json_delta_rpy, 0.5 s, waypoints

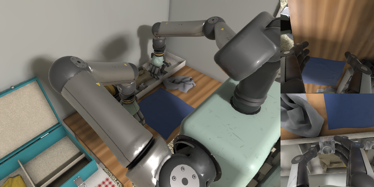R 642 -364 87, -1 0 -100, 1 100 0, 35, tips 0 -27 145, 23 26 147, 0 26 147, -23 24 146. L 472 28 114, -1 0 -100, 100 9 0, 99, tips 0 59 145, 23 -57 147, 0 -57 147, -23 -58 147. Base. Camera -14 406 886, 53 -49 -69, -70 -72 -3

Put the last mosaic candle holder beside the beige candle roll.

{"right": {"position": {"x": 34.6, "y": 21.4, "z": -3.5}, "rotation": {"roll": -0.2, "pitch": -0.7, "yaw": 1.0}, "grip": 0.16, "thumb": {"thumb_x": 0.0, "thumb_y": 12.1, "thumb_z": -3.2}, "index": {"index_x": 0.0, "index_y": -7.1, "index_z": -1.4}, "middle": {"middle_x": 0.0, "middle_y": -7.3, "middle_z": -2.0}, "ring": {"ring_x": 0.0, "ring_y": -5.3, "ring_z": -1.1}}, "left": {"position": {"x": 0.2, "y": 0.2, "z": -0.1}, "grip": 0.79, "thumb": {"thumb_x": 0.0, "thumb_y": 0.4, "thumb_z": -0.1}, "index": {"index_x": 0.0, "index_y": -0.4, "index_z": -0.1}, "middle": {"middle_x": 0.0, "middle_y": -0.4, "middle_z": -0.1}, "ring": {"ring_x": 0.0, "ring_y": -0.1, "ring_z": -0.1}}, "base": {"forward": -0.1, "left": 0.0, "turn_left": 0.0}}
